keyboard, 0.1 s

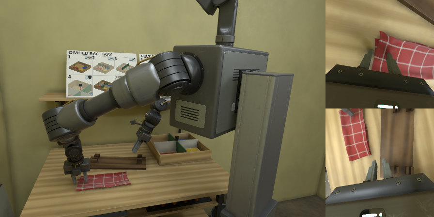R -135 497 1121, -46 88 -13, -27 0 96, 16. L -378 594 953, 0 95 30, 97 -8 24, 40. Base. Camera 614, 1 22 98, 100 -4 0

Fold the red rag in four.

L> f1
